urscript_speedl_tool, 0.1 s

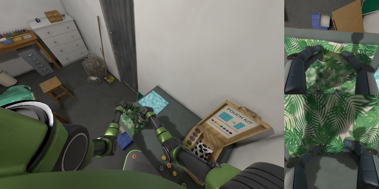R -7 959 308, 0 100 1, 76 -1 65, 59, tips 0 -38 145, 12 39 147, -12 36 147. L -134 958 456, -1 100 0, 76 1 65, 51, tips 0 34 146, 12 -35 147, -12 -35 147. Base. Camera 976, 0 82 58, 100 0 0

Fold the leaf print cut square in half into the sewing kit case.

speedl(in_tool([0.000, 0.000, 0.000, 0.00, 0.00, 0.00]), a=5) # right
rq_move(166) # right
set_thumb([0.000, 0.000, 0.000]) # right
set_index([0.000, 0.000, 0.000]) # right
set_middle([0.000, 0.000, 0.000]) # right
speedl(in_tool([0.000, 0.000, 0.000, 0.00, 0.00, 0.00]), a=5) # left
rq_move(170) # left
set_thumb([0.000, -0.048, -0.007]) # left
set_index([0.000, 0.051, 0.001]) # left
set_middle([0.000, 0.050, 0.000]) # left
set_base([0.000, 0.000, 0.00])
